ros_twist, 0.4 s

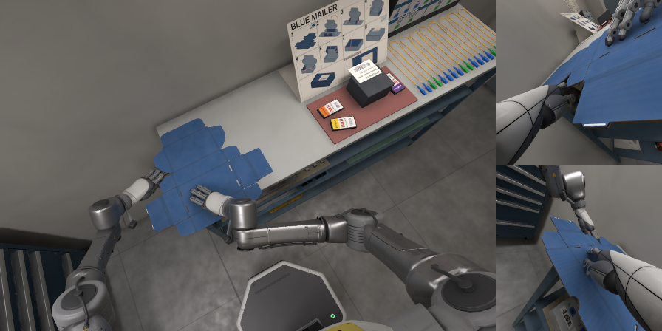R 524 50 861, 4 2 -100, 85 53 4, 40, tips 31 106 99, 29 155 104, 4 169 106, -19 157 105. L 725 239 807, 10 -16 -98, -52 83 -19, 40, tips 30 -105 101, 29 -155 104, 5 -166 110, -19 -157 105. Base. Camera 279 -17 1786, 35 -11 -93, -46 -88 -7

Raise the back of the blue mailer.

right_twist: {linear: {x: 0.000, y: 0.000, z: 0.000}, angular: {x: 0.00, y: 0.00, z: 0.00}}
right_gripper: {position: 0.038}
right_thumb: {thumb_x: -0.001, thumb_y: -0.004, thumb_z: 0.005}
right_index: {index_x: 0.000, index_y: 0.000, index_z: 0.000}
right_middle: {middle_x: 0.002, middle_y: -0.002, middle_z: 0.002}
right_ring: {ring_x: 0.000, ring_y: 0.000, ring_z: 0.000}
left_twist: {linear: {x: 0.010, y: -0.013, z: 0.083}, angular: {x: -0.01, y: -0.01, z: -0.05}}
left_gripper: {position: 0.039}
left_thumb: {thumb_x: 0.000, thumb_y: 0.000, thumb_z: 0.000}
left_index: {index_x: 0.000, index_y: 0.000, index_z: 0.000}
left_middle: {middle_x: 0.000, middle_y: 0.000, middle_z: 0.000}
left_ring: {ring_x: 0.000, ring_y: 0.000, ring_z: 0.000}
cmd_vel: {linear: {x: 0.000, y: 0.000}, angular: {z: 0.000}}
